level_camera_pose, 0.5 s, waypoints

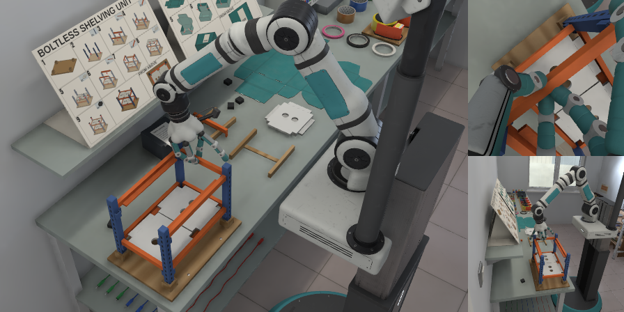R -102 1175 1200, 25 96 -9, -57 7 -82, 7, tips 0 -12 146, 89 -29 145, 7 9 146, -6 9 146, -99 -33 141. Base. Camera 1417, 1 70 72, 100 -1 0
R474794550525596491443507418007t500500500i500500500m500500500r500500500l500500500 B500500500

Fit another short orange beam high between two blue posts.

R474794550526596492443508418000t500509495m498492496r502493496l498500499 B500500499
